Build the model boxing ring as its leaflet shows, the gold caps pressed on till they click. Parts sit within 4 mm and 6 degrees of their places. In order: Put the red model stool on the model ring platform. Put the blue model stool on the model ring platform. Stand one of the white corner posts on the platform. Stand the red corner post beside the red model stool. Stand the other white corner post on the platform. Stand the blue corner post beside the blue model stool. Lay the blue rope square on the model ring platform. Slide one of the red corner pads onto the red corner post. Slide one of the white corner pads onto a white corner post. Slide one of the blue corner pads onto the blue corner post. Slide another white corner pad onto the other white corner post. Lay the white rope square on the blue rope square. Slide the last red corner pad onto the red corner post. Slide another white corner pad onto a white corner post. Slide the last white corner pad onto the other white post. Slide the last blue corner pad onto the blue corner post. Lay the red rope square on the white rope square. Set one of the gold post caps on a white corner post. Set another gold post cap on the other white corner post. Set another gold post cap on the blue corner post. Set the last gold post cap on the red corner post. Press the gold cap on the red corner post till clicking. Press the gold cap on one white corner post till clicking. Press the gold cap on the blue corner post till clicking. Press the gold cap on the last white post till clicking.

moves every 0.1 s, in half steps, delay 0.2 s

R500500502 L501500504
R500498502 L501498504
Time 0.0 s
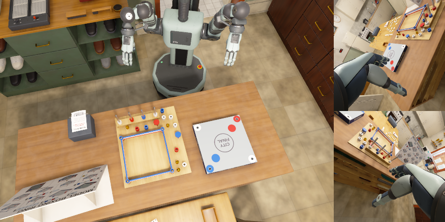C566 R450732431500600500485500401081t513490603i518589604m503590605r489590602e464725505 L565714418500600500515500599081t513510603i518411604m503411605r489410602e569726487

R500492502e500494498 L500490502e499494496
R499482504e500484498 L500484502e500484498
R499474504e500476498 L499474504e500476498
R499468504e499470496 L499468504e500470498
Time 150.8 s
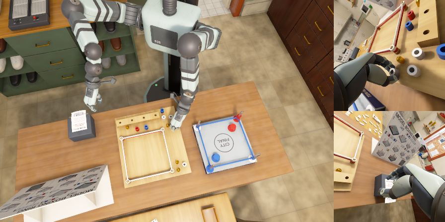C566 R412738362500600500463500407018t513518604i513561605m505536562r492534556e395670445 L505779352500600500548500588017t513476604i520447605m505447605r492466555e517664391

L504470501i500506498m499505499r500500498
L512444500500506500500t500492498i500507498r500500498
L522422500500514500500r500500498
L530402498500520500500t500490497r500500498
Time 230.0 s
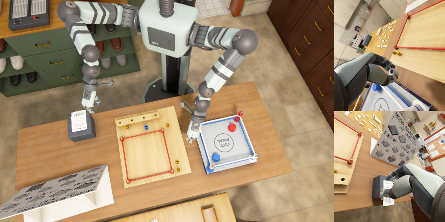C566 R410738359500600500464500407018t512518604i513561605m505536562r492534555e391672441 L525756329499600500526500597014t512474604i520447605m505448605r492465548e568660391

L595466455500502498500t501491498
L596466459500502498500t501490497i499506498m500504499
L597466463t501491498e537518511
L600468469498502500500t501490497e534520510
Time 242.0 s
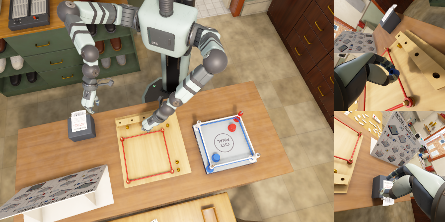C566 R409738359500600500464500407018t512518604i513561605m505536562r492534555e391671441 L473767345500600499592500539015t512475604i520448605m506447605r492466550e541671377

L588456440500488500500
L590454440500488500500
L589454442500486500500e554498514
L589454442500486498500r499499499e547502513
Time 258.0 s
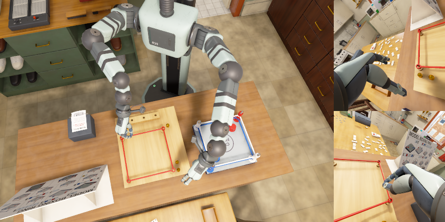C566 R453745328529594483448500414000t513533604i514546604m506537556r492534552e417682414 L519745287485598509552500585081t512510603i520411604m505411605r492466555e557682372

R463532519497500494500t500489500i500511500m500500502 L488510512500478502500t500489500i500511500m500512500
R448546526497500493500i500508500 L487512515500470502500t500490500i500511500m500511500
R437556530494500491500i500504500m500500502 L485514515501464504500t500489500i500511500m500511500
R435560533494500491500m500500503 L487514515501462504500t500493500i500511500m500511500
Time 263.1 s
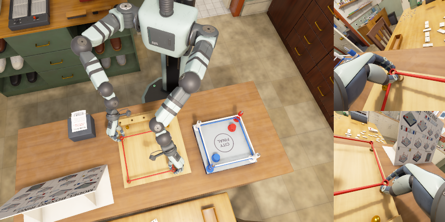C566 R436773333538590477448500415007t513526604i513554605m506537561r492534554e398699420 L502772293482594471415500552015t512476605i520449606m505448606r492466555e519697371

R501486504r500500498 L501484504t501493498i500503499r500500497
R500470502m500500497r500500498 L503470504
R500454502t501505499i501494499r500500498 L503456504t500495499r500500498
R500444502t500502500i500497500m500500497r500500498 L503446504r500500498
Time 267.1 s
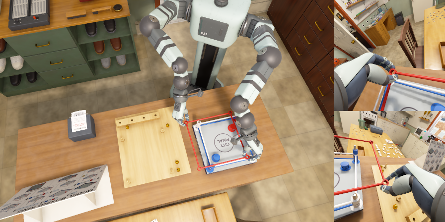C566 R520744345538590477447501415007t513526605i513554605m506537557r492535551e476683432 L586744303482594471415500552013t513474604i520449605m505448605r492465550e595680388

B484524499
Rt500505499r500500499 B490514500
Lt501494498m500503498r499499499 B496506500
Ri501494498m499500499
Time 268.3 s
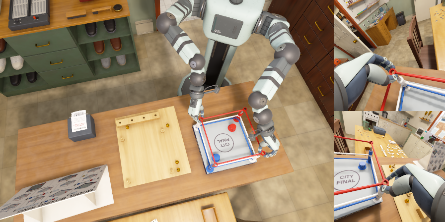C566 R535744348538590477447501415007t513526604i513554605m505537556r492535550e494683437 L601744307482594471415500552013t513474604i520449605m505448605r491464549e614680392

hold
R499500504 L501500506
R497504507 L499504506
R497510507 L495510507
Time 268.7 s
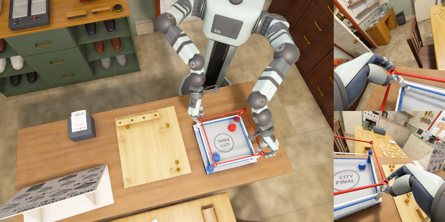C566 R535744348538590477447501415007t513526604i513554605m505537557r492535551e494683437 L601744307482594471415500553013t513474604i520449605m505448605r491464549e614680392

R495518507 L495516507
R497520507 L497518505
R499518504 L499518504
R500516502 L501518504
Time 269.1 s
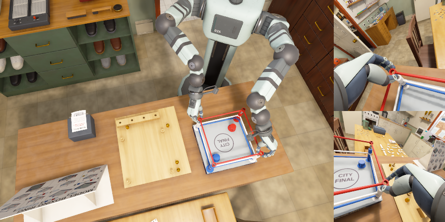C566 R534747349538590477447501415007t513526604i513554605m505537557r492535551e493684437 L600747307482594471415500553013t513474604i520449605m505448605r491464549e614681392

R501518504 L501518504
R501518504 L501518504
R498516502 L501514504
R498512502 L501512504
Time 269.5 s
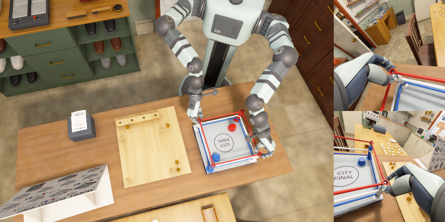C566 R534752349538590477447501415007t513526604i513554605m505537557r492535551e493686436 L600751307482594471415500552013t513474604i520449605m505448605r491464549e614683391

R501510504 L499510504
R501508504 L501508504
hold
hold
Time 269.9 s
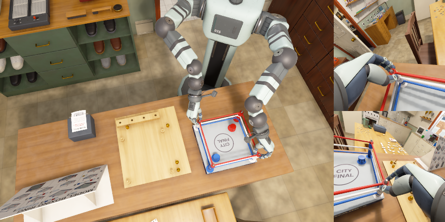C566 R534754349538590477447501415007t513526604i513554605m505537557r492535551e493687436 L600754307483594471415500552013t513474604i520449605m505448605r491464549e614684390

hold
L499498504
hold
L497498505
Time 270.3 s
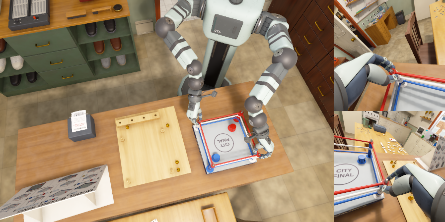C566 R534755349538590477447501415007t513526604i513554605m505537557r492535551e493688436 L600754307483594471415500552013t513474604i520449605m505448605r491464549e614684390

hold
hold
hold
hold
hold
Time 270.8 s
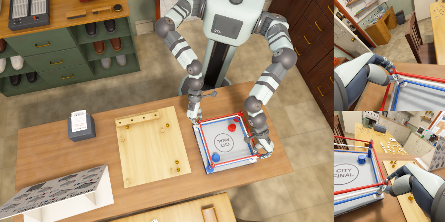C566 R534755349538590477447501415007t513526604i513554605m505537557r492535551e493688436 L600754307483594471415500552013t513474604i520449605m505448605r491464549e614684390

R500498502t500503499i501497499 Lt500497500m500502500
Rt500501500i500499500 L499496504t500499500i500501500m500501500
R500496502t500499500i500501500 Lt500501500i500499500m500499500
hold
Rt501499500i500501500 Lt500501500i500499500m500499500
Rt501499500i500501500 Lt500501500i500499500m500499500
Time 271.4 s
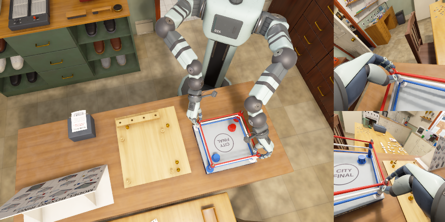C566 R534754349538590477447501415009t512525605i513555605m505537557r492535551e493688436 L599754308482594471415500552016t513475604i520447606m506447605r491464549e614684390

Rt501496500i500504500 L501496504t500504500i500496500m500496500
R499496504t500493500i500506500m500500502r500499502 L501494504t500507500i500492500m500492500r500501502
R499486504i500504500m500499503r500499503 L501486504r500501504
R497474505m500500504r500499504 L501478504m500496500r500501504
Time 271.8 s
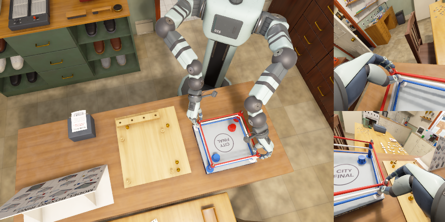C566 R534754349538590477447501415014t513521605i513558605m505537557r492535551e493687436 L599753308482594471415500553022t513478604i520444606m506443605r491465549e614684390

R493456507i500501500m500500504 L501464504r500501504
R486444513500500502500m500500502 L501452504
R472444524503498506500m500500502r500500501 L501456504
R460456534506496509500 L501470504r500500501
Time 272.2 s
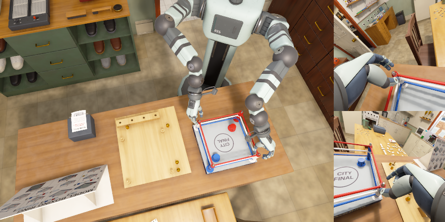C566 R533746350537590477447501415019t513518605i513561605m505537561r492534555e492683438 L599747307482594471415500553031t513482604i520439606m506439605r491466554e614681392

R441472544509492515500 L499486504
R429486554512490520500e464480537
R420492562515488526500e465482539
R417494565516486530500e469480540
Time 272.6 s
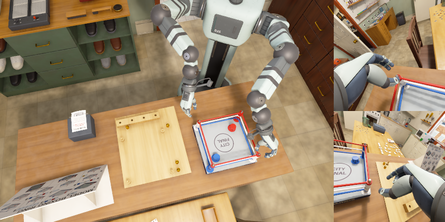C566 R521740358529594484451500413019t513517605i513561605m505536562r492534555e486676445 L599743308482594471415500552031t513482604i521439606m506439605r491466555e613679392

R419492564514486530500e471480542
R420492562513488528500e473482542
R427494557510490522500e473488540
R438494550508492519500e474494535
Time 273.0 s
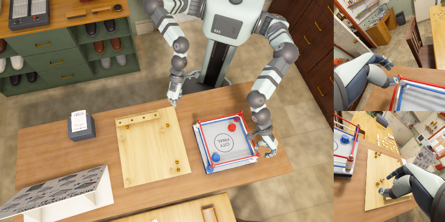C566 R505739370512599494459500409019t513517605i513561605m505536562r492534555e481673453 L599743308482594471415500552031t513482604i521439606m506439605r491466555e613679392

R456496537504496511500e482498526
R472498524503498506500
R488498510 L502498502
hold
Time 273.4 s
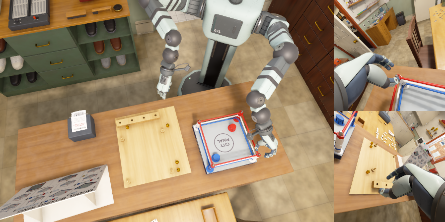C566 R492738379501600500463500407019t513517605i513561605m505536562r492534555e475671462 L599743308483594471415500553031t513482604i521439606m506439605r491466555e613679392

hold
hold
hold
hold
L503498504
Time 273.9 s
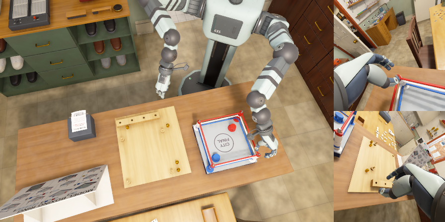C566 R492738379501600500463500407019t513517605i513561605m505536562r492534555e474671462 L599743308483594471415500553031t513482604i521439606m506439605r491466555e613679392

L505498503
hold
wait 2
B501498500
B505493500
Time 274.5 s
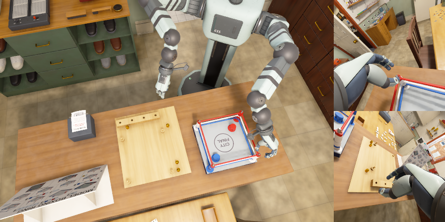C566 R492738379501600500463500407019t513517605i513561605m505536562r492534555e474671462 L600743308483594471415500553031t513482604i521439606m506439605r491466555e613679392

B510485500
R494502501500500500500 B516477500
B521469499
B526461499
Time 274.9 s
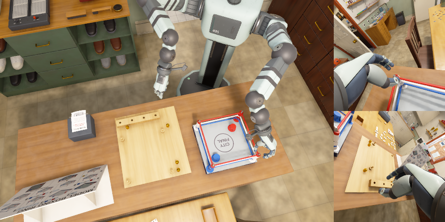C566 R487738378500600500463500407019t513517605i513561605m505536562r492534555e468671461 L594743306482594471415500552031t513482604i521439606m506439605r491466555e607680391

B530455499
R499498504 B534451500
B536447499
B538444499
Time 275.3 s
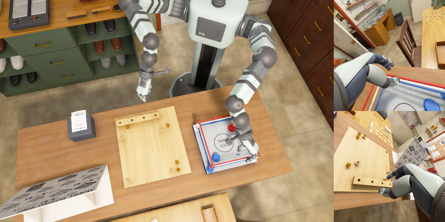C566 R467738374500600500463500407019t513517605i513561605m505536562r492534555e453671458 L575743302482594471415500553031t513482604i521439606m506439605r491466555e591680387

B539442499
B540441499
B540441499
R501498504 B539443499
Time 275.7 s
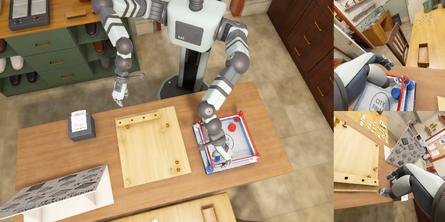C566 R435738367500600500463500407019t513517605i513561605m505536562r492534555e418671450 L543743295482594471415500553031t513482604i521439606m506439605r491466555e557679380

B537446499
B534450499
B530455499
B526460500
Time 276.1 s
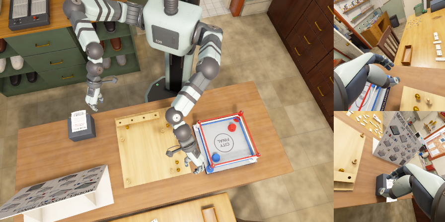C566 R410738362501600500462500407019t513517605i513561605m505536562r492534555e397671446 L517743290483594471415500553031t513482604i520439606m506439605r491466555e535679375

B522467500
B518474500
B512482499
B506491500
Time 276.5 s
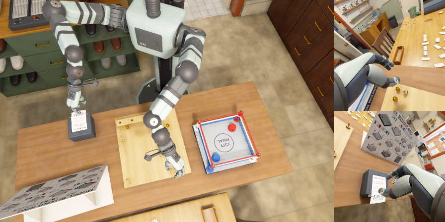C566 R391738359501600500462500407019t513517605i513561605m505536562r492534555e377671442 L498743286483594471415500553031t513482604i521439606m506439605r491466555e515679371

hold
hold
hold
hold
